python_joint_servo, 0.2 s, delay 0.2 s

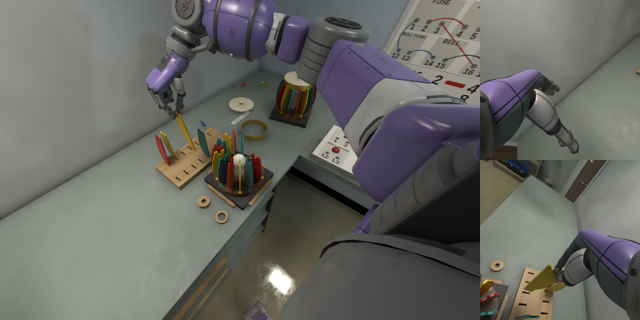R joints 106 47 -81 74 116 -76 -59, 543 -191 267, 1 -2 -100, 10 99 -2, 0, tips 15 40 123, 17 52 125, 7 44 67, -10 41 59. L joints 100 65 -46 119 76 -100 45, 448 271 411, 0 0 -100, -100 0 0, 96, tips 15 12 123, 21 -106 124, 4 -106 125, -13 -107 122. Torso joints 489. Base. Head -41 49. Camera 114 -50 558, 49 -42 -76, -65 -76 0
right.servo_j([1.843, 0.813, -1.414, 1.299, 2.032, -1.329, -1.033])
right.gripper.move(0.000)
right.move_thumb(0.015, 0.040, 0.123)
right.move_index(0.017, 0.052, 0.125)
right.move_middle(0.007, 0.044, 0.067)
right.move_ring(-0.010, 0.041, 0.059)
left.servo_j([1.748, 1.142, -0.798, 2.071, 1.325, -1.741, 0.786])
left.gripper.move(0.096)
left.move_thumb(0.015, 0.012, 0.123)
left.move_index(0.021, -0.106, 0.124)
left.move_middle(0.004, -0.106, 0.125)
left.move_ring(-0.013, -0.107, 0.122)
torso.move(0.489)
base.move(0.000, 0.000, 0.000)
head.move(-0.710, 0.863)

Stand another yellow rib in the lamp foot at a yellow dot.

right.servo_j([2.035, 1.173, -1.391, 1.668, 1.917, -1.249, -0.400])
right.move_thumb(0.017, 0.061, 0.114)
right.move_index(0.020, 0.032, 0.115)
right.move_middle(0.007, 0.045, 0.063)
right.move_ring(-0.010, 0.043, 0.056)
left.servo_j([1.748, 1.142, -0.798, 2.072, 1.324, -1.741, 0.786])
